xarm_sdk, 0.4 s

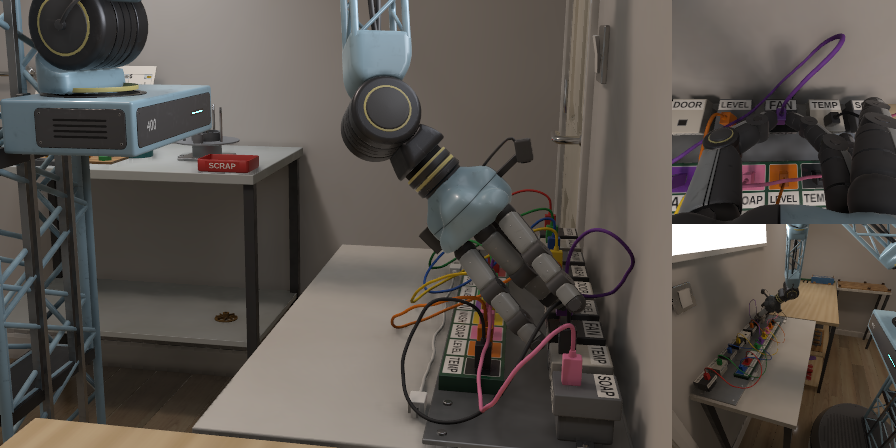R 749 -300 101, 73 -6 -68, -8 -100 0, 8, tips 0 -20 176, 30 108 170, 0 11 179, -30 95 177. Base. Camera 673 -1274 394, -17 96 -22, 98 18 0
arm.set_servo_cartesian([748.7, -299.7, 101.1, 179.7, -47.3, -4.3])
arm.set_gripper_position(44)
arm.move_thumb(0.0, -20.4, 176.2)
arm.move_index(30.3, 107.8, 170.4)
arm.move_middle(0.0, 10.8, 178.8)
arm.move_ring(-30.3, 95.0, 176.5)
base.move(0.0, 0.0, 0.0)

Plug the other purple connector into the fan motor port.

arm.set_servo_cartesian([749.0, -299.7, 103.0, 179.7, -47.3, -4.3])
arm.set_gripper_position(0)
arm.move_thumb(0.0, -13.4, 174.2)
arm.move_index(30.3, 107.3, 170.2)
arm.move_middle(0.0, -1.2, 173.8)
arm.move_ring(-30.3, 94.6, 176.6)
base.move(-0.1, 0.0, 0.0)
